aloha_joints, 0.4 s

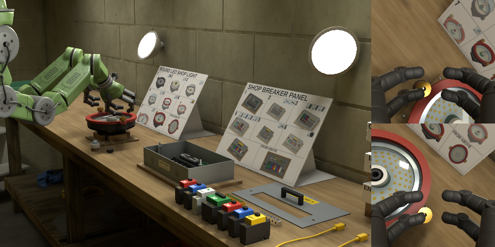R joints -27 -4 62 62 22 -99 101, 619 40 140, 60 16 -78, 59 -74 31, 25, tips 18 -21 131, 18 20 131, -18 20 131, -18 -20 130. L joints 4 -8 57 77 136 111 -81, 618 273 141, 56 19 -81, 68 -65 33, 25, tips 18 21 131, 18 -20 130, -18 -20 131, -18 20 131. Torso joints 694. Base. Camera -240 -1791 544, 51 83 -22, 85 -53 0
[0.072, -0.131, 0.993, 1.347, 2.369, 1.934, -1.416, 0.20, 0.018, 0.021, 0.131, 0.018, -0.020, 0.130, -0.018, -0.020, 0.131, -0.018, 0.020, 0.131, -0.473, -0.069, 1.083, 1.084, 0.392, -1.721, 1.768, 0.19, 0.018, -0.021, 0.131, 0.018, 0.020, 0.131, -0.018, 0.020, 0.131, -0.018, -0.020, 0.130, 0.694, 0.000, 0.000, 0.000]

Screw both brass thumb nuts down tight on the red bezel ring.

[0.085, -0.014, 0.962, 1.292, 2.272, 2.167, -0.665, 0.10, 0.018, 0.019, 0.129, 0.018, -0.016, 0.129, -0.018, -0.015, 0.130, -0.018, 0.016, 0.129, -0.464, 0.041, 1.056, 1.026, 0.515, -1.923, 0.993, 0.10, 0.018, -0.019, 0.130, 0.018, 0.016, 0.130, -0.018, 0.016, 0.129, -0.018, -0.016, 0.129, 0.692, 0.000, 0.000, 0.000]
